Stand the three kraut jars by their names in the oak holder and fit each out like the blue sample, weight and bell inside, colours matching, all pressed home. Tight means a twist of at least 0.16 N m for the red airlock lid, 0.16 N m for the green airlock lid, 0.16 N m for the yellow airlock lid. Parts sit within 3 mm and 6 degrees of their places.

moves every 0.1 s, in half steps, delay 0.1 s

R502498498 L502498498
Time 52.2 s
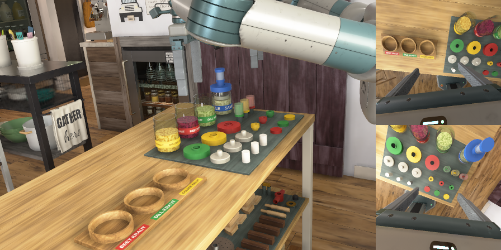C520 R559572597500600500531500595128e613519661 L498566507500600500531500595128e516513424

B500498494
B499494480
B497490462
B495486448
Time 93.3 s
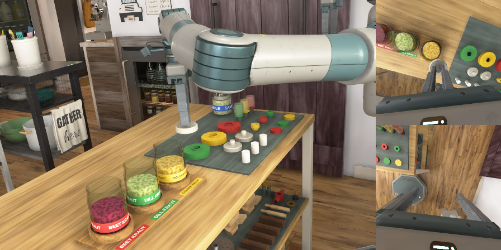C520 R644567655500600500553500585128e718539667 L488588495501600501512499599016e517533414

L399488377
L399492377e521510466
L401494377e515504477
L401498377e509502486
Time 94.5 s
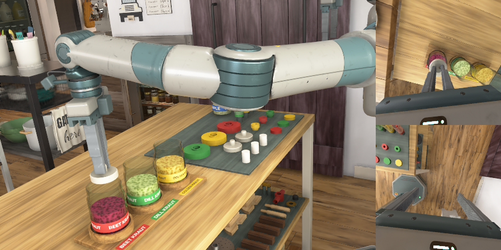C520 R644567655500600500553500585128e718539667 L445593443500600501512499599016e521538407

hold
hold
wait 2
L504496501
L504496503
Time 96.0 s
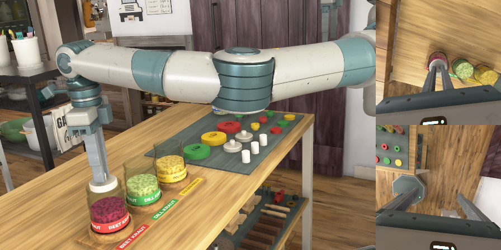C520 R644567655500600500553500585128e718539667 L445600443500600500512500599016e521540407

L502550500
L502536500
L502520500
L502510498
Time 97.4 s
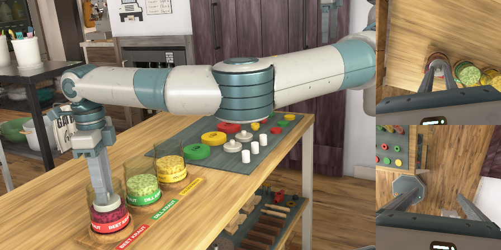C520 R644567655500600500553500585128e718539667 L444609443500600500512500599028e521543406

L505390505
L514364513500502500500
L534362535500506500500
L553378560500508500508
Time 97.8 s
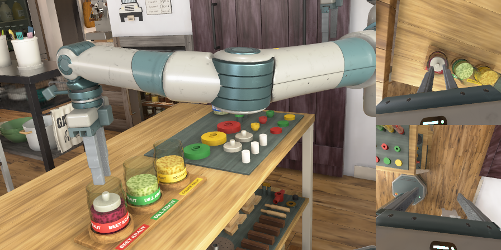C520 R644567655500600500553500585128e718539667 L445591444500600500513500599028e521536407

L576422589500508500500
L590464608498508500500
L598506618498510500500e500496502
L602530621500510498500
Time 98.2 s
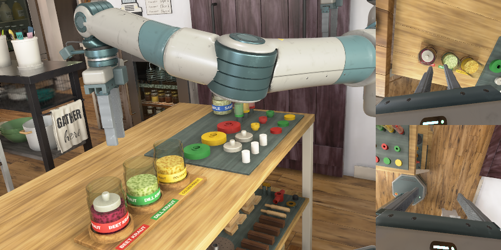C520 R644567655500600500553500585128e718539667 L457579459499600500517501598036e522534408

L604542621502510498500
L604546621503510496500
L604548621502510498500
L601548623500508498500e470500549
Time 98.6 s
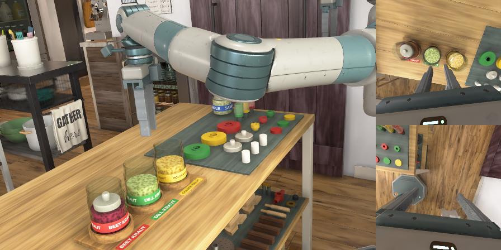C520 R644567655500600500553500585128e718539667 L474585480499600499523501597036e519535411

L603548623500508498500e466498558
L603548623503510496500e464494568
L603548623503510496500
L602548621502510498500
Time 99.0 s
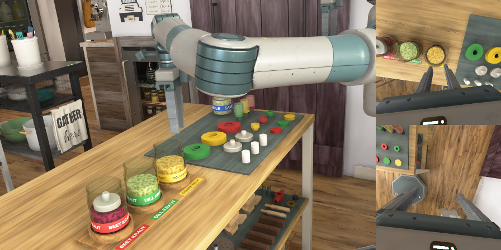C520 R644567655500600500553500585128e718539667 L491593501499600499528501596036e514534421

L602548621502508498500
L602548621502510498500
L602550621502510498500e461506621
L600552619502510498500
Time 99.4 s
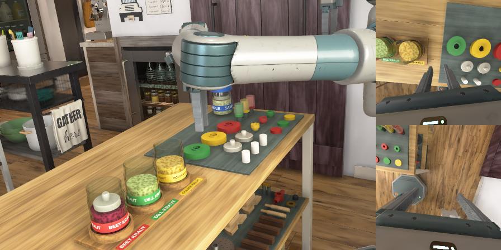C520 R644567655500600500553500585128e718539667 L507601521499600499534501594036e506535439

L595562614500508498500
L589570604500508498500
L569578582502508498500
L548574553e493540574
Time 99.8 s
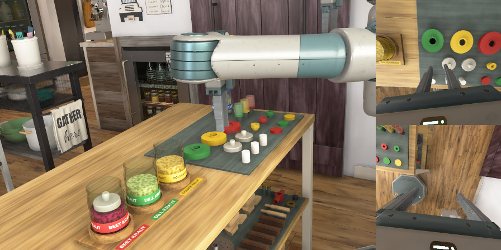C520 R644567655500600500553500585128e718539667 L523612541500600499538501592036e502539461

L525552526
L513526509502502500500
L504508501
hold
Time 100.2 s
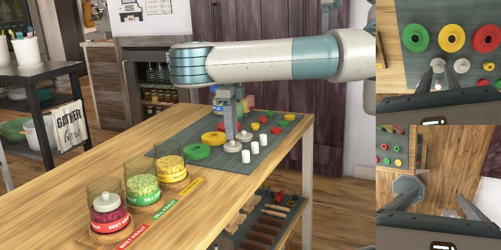C520 R644567655500600500553500585128e718539667 L528621546500600500540500592036e502542466

hold
hold
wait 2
L499498494
hold
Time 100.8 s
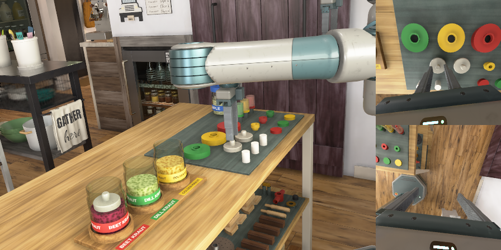C520 R644567655500600500553500585128e718539667 L528621546500600500541500591036e502542466

hold
hold
hold
L498516498
L498532498
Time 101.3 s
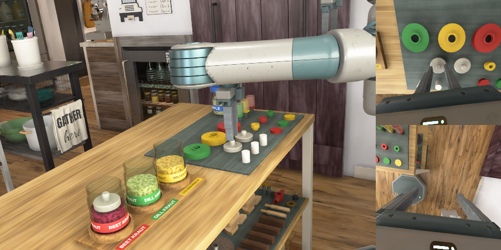C520 R644567655500600500553500585128e718539667 L527621545500600500541500591036e502543465

L499536496
L500526498
L500514498
L502506498500500500472
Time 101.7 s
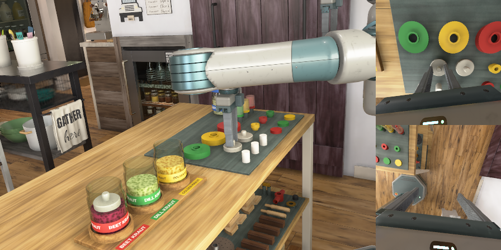C520 R644567655500600500553500585128e718539667 L527627545500600500540500591036e501546465

hold
hold
hold
L500494498
L499468496
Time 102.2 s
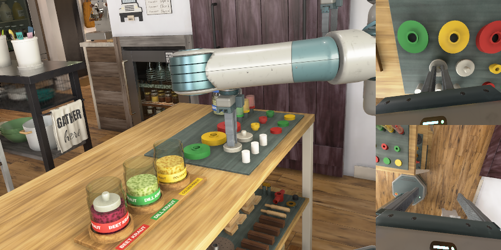C520 R644567655500600500553500585128e718539667 L527627545500600500540500591016e501546466

L495436493
L486398481
L474374466e508428453
L458368446e513428429
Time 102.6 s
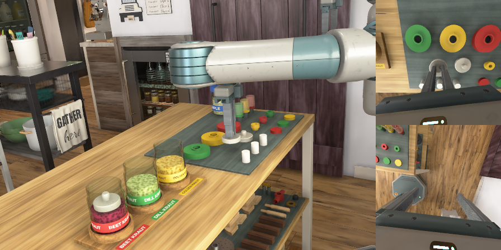C520 R644567655500600500553500585128e718539667 L525613543500600500540500591016e502538461

L441376429e518440414
L424396411e521460396
L415416397e526474393
L407440387e529492388
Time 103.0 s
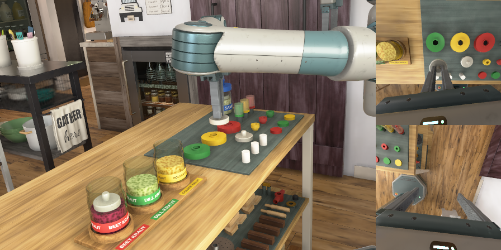C520 R644567655500600500553500585128e718539667 L514594530500600500541500591016e506530445

L402456382e532502392
L398472379e533514399
L397482377e536514405
L397492377
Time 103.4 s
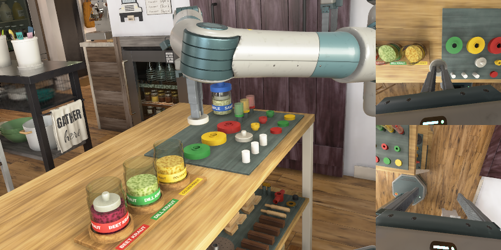C520 R644567655500600500553500585128e718539667 L496588510500600500541499591016e511531426

L397496377
L397500377
L397502377
L397506377e523512458
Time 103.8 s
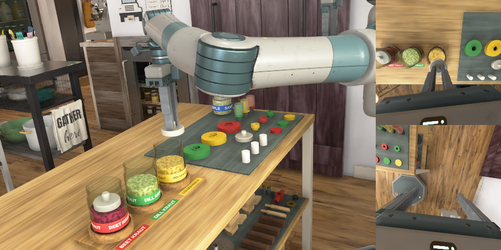C520 R644567655500600500553500585128e718539667 L479588489501600500541499591016e517535414

L400512381
L415522399
L436530424
L461524453
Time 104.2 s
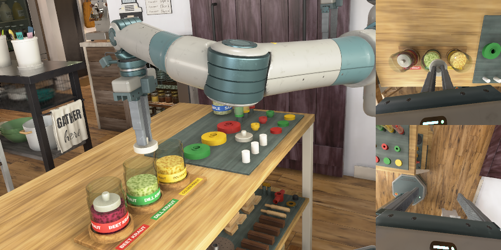C520 R644567655500600500553500585128e718539667 L464591471501600500541499591016e520537409

hold
L495502495
hold
hold
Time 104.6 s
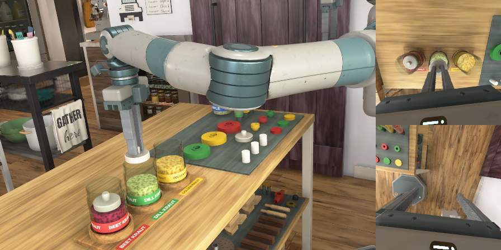C520 R644567655500600500553500585128e718539667 L461593469500600500541500591016e520538408

hold
hold
hold
L504498503
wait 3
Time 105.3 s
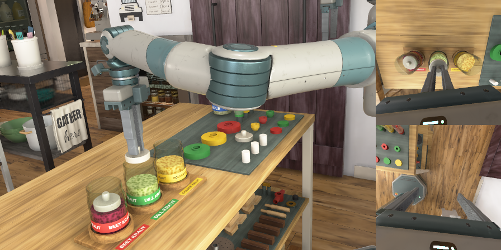C520 R644567655500600500553500585128e718539667 L462594469500600500541500591016e520538409

hold
L502504500
L502514500
L502532498
L500550498
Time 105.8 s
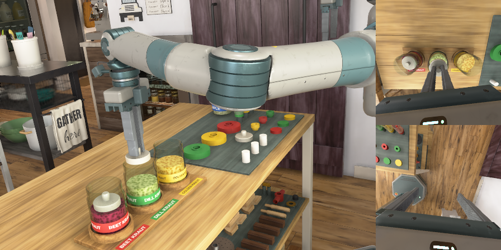C520 R644567655500600500553500585128e718539667 L462596469500600500541500591016e520539409

L502562498
L502564498
L502552498
L502536498
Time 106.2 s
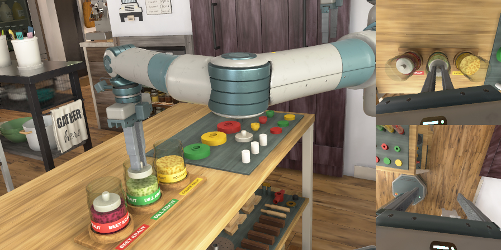C520 R644567655500600500553500585128e718539667 L461607469500600500541500591016e520542408

L502518498
L502510498
hold
L500500500500500500512
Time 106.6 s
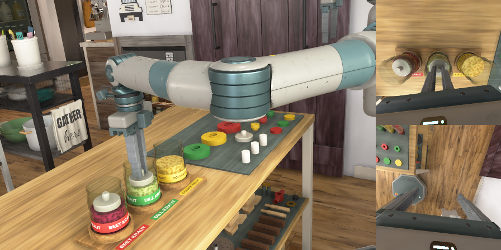C520 R644567655500600500553500585128e718539667 L462609469500600500541500591016e521543408

hold
hold
hold
L502496498
hold
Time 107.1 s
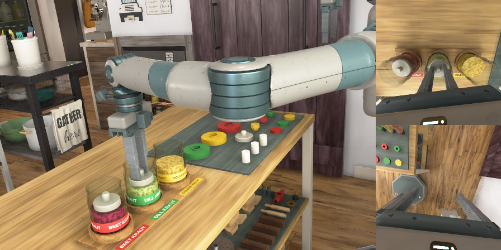C520 R644567655500600500553500585128e718539667 L461610469500600500541500591028e520543408

hold
hold
L502468498
L502434500e499478504
L505392503e498460508
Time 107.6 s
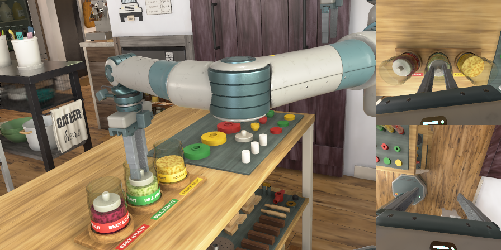C520 R644567655500600500553500585128e718539667 L461607469500600500541500591028e521542408

L512370511
L535378538
L559408569500502500508
L580462596500504500500
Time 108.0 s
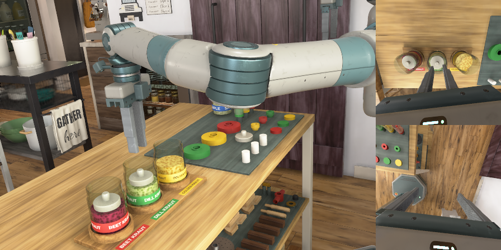C520 R644567655500600500553500585128e718539667 L464587473500600500541500591028e520535410

L592506609500506500500
L599536616500506498500e475498542
L601548617500506498500e471500549
L600552619e467498563
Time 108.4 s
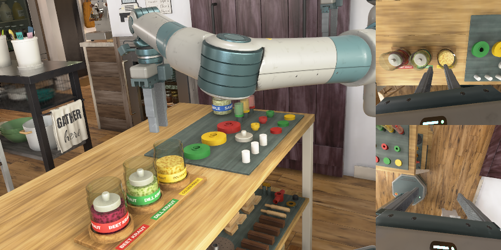C520 R644567655500600500553500585128e718539667 L479588491499600500543501590036e516534417

L600554619502506498500
L601554617502506498500
L601554617502506498500
L599552616500506498500e462506606
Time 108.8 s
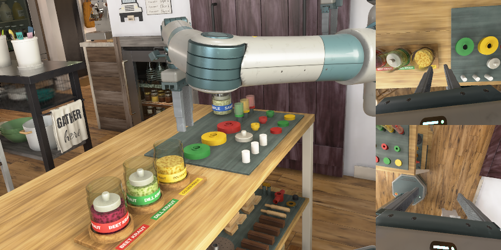C520 R644567655500600500553500585128e718539667 L496597511499600500546501589036e510535430

L598552618500506498500e462508613
L599552616500506498500e467510622
L601552617502506498500e472516627
L601552617502506498500e478520636
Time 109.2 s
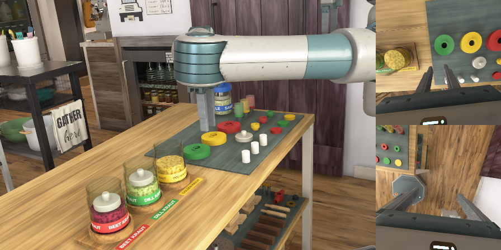C520 R644567655500600500553500585128e718539667 L512606532499600499549501587036e504536450

L599552616502506498500e485526642
L597552616502506500500e494524648
L595550612
L584542597502504500500
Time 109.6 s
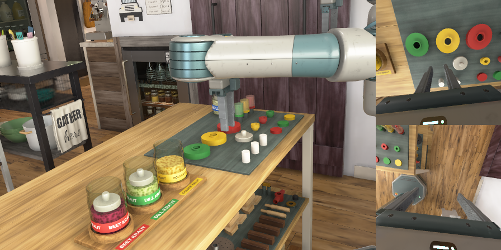C520 R644567655500600500553500585128e718539667 L529615552500600499552501585036e502540475

L570534578502504498500
L543520548
hold
hold
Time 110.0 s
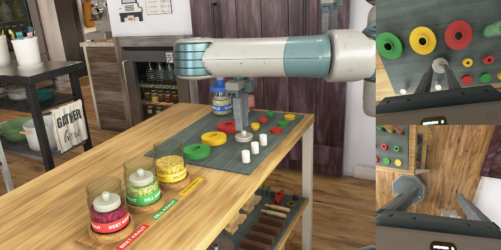C520 R644567655500600500553500585128e718539667 L539621564500600499554501584036e503543489

hold
hold
hold
hold
